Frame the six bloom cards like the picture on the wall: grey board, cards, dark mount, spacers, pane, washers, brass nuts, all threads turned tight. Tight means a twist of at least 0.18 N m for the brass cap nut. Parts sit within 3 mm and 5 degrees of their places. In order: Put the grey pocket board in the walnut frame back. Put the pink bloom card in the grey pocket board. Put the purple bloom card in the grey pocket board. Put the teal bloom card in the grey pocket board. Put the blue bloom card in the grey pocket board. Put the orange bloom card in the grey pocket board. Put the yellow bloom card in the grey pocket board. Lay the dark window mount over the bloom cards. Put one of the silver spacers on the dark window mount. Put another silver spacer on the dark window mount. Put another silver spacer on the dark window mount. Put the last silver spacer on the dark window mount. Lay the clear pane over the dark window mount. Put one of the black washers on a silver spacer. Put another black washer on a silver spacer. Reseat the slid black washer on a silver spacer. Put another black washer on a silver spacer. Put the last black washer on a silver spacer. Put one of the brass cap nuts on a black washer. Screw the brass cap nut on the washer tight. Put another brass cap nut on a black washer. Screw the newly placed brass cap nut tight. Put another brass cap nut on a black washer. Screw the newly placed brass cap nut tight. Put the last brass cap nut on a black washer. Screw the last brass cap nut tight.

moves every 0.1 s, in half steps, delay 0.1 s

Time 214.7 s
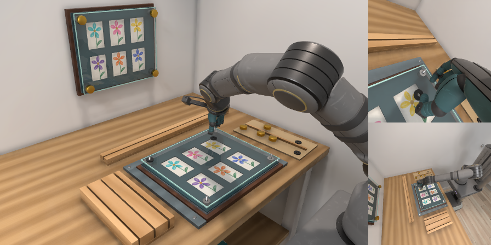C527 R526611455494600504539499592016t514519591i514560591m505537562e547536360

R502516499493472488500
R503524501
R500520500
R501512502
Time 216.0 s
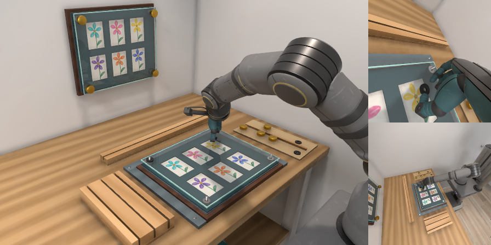C527 R526618455500600500525500597016t514519591i514560591m505537562e547536364

hold
hold
hold
Rt500504500i500496501
hold
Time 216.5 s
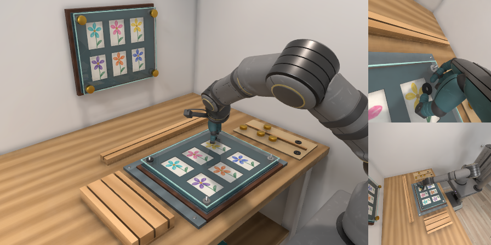C527 R526619455500600500525500597016t514519591i514560591m505537562e547536364

Ri500495501
Rt501502500i501495500
Rt501502500i501495500
Rt500502500i500495500
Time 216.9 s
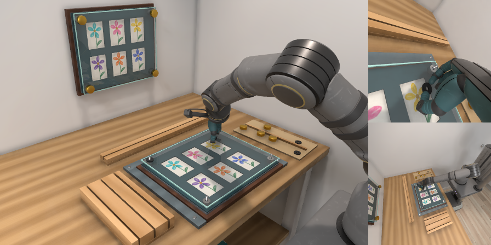C527 R526619455500600500525500597009t514523591i515554591m505537562e547536364

Rt500499499i500499499
Rt500502498i501497498m500500498
Rm500500497
Rt500504499
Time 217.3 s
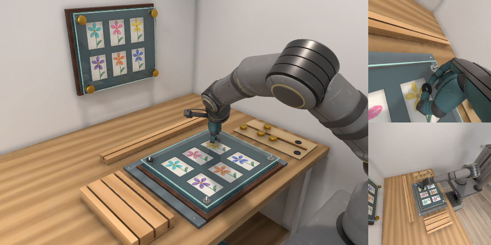C527 R526619455500600500525500597008t515524590i515553591m505537560e547536364

Ri500496499m500500497
hold
Rm500500497
hold
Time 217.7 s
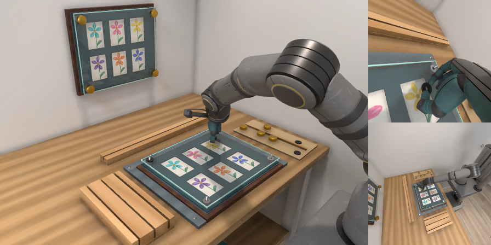C527 R526619455500600500525500597008t515524590i515553591m505537557e547536364

R500496500
R501488502m500500498
R502470508500498500500
R504456521500496500500
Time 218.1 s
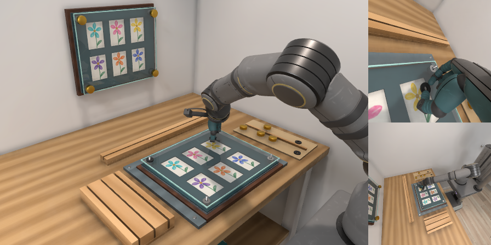C527 R526617455500600500525500597007t515524590i515552591m505537555e548535364

R508456551500490500500
R513468579500484500500
R514490580500484500500
R511508564501488502500
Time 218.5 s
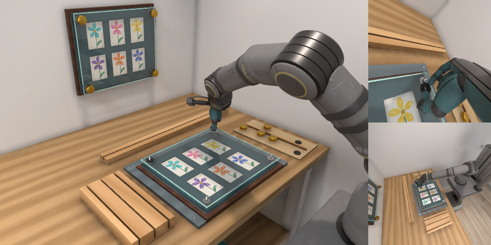C527 R527612465500600500518500598007t515524590i515552591m505537554e550533371

R507514538
hold
hold
hold
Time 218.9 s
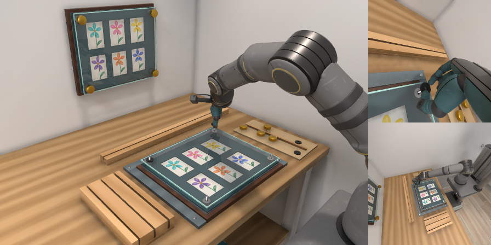C527 R528613469500600500515500599007t515524590i515552591m505537554e551535375

hold
R503506501
R504512500
R504518500
R503518501
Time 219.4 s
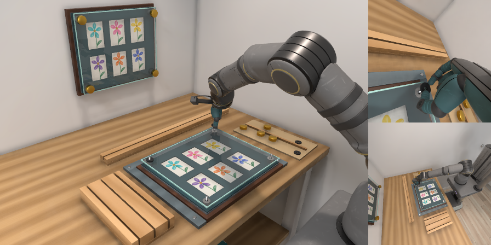C527 R529615469500600500515500599007t515524590i515552591m505537554e550535376

R503520501
R501518502
R501514502
hold
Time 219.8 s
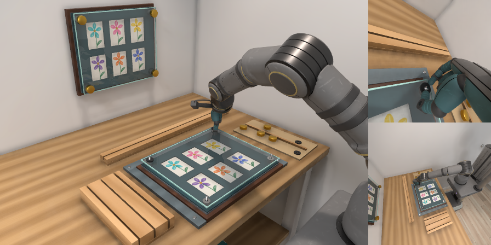C527 R529618469500600500515500599007t515524590i515552591m505537554e550536376

hold
hold
hold
Rt500502499i500498499
Rt500499500i500499500
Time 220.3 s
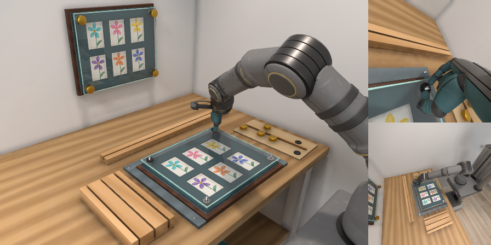C527 R529618470500600500515500599007t515524590i515552591m505537554e550536376

Ri500501500
R502500499500498500500t500498500i500502500
Rt499496500i499505500m500500501
R503496501500500500500t499496500i499507500m500499504
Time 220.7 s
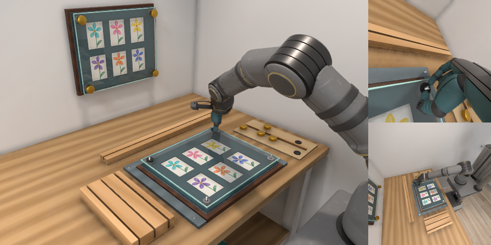C527 R529618469500600500515500599009t515523590i515553591m505537554e550536376

R509476499499506498500m500500505
R520456497497516499500m500500505
R541452491496532500500m500500504
R564462486494548499500m500500503
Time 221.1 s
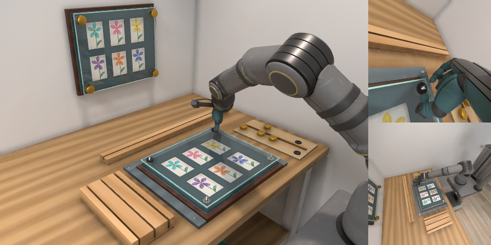C527 R531614469500600499519501598016t514519590i514559591m505537560e551535375

R583476479494558499500
R593484476494564499500
R602492470496564498500
R608498466498566497500
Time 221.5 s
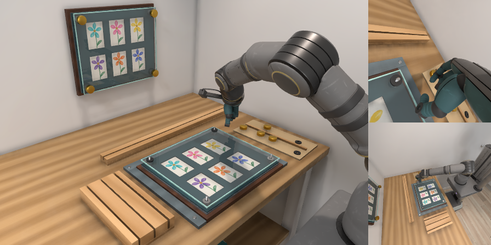C527 R544610466499600497549503587016t514519590i514559591m505537562e550534371

R612504461501566497500e487510482
R617508458501566497500e487512487
R618514455501566497500
R620518454501566497500
